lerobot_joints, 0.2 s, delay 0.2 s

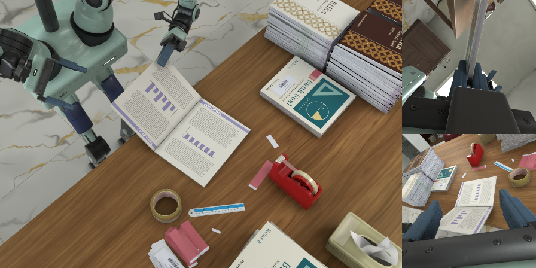R joints -24 -39 -17 143 33 18 129, 266 -147 340, 74 54 -40, 43 -83 -35, 94. L joints 29 25 -16 133 65 80 -53, 227 174 117, 33 -93 -16, 57 7 82, 11. Torso joints 277. Camera 981 -397 1340, -33 34 -88, 71 70 0
{"right_j1.pos": -24.4, "right_j2.pos": -39.0, "right_j3.pos": -17.1, "right_j4.pos": 143.1, "right_j5.pos": 33.3, "right_j6.pos": 17.7, "right_j7.pos": 129.2, "right_grip.pos": 100, "left_j1.pos": 29.3, "left_j2.pos": 25.4, "left_j3.pos": -16.3, "left_j4.pos": 133.4, "left_j5.pos": 64.7, "left_j6.pos": 80.3, "left_j7.pos": -53.3, "left_grip.pos": 12, "t1.pos": 276.8}

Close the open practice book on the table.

{"right_j1.pos": -24.3, "right_j2.pos": -39.0, "right_j3.pos": -17.1, "right_j4.pos": 143.1, "right_j5.pos": 33.2, "right_j6.pos": 17.7, "right_j7.pos": 129.2, "right_grip.pos": 100, "left_j1.pos": 24.8, "left_j2.pos": 15.2, "left_j3.pos": -18.4, "left_j4.pos": 132.9, "left_j5.pos": 59.8, "left_j6.pos": 80.5, "left_j7.pos": -24.7, "left_grip.pos": 0, "t1.pos": 276.8}
